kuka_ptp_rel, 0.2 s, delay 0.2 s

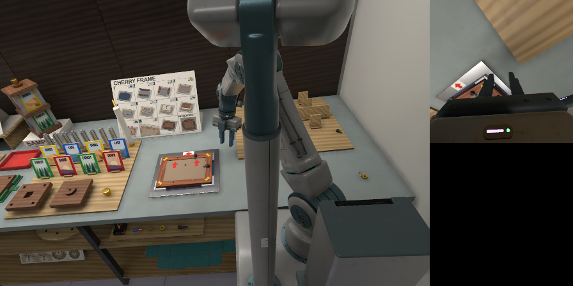R joints -36 31 -14 102 20 54 42, 488 242 76, -14 11 -98, -51 -86 -3, 32. Torso joints 445. Base. Camera -361 178 768, 77 10 -63, 3 -99 -13

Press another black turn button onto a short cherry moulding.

PTP_REL {A1 5.35, A2 4.25, A3 1.95, A4 -8.05, A5 -5.23, A6 4.89, A7 -15.57}
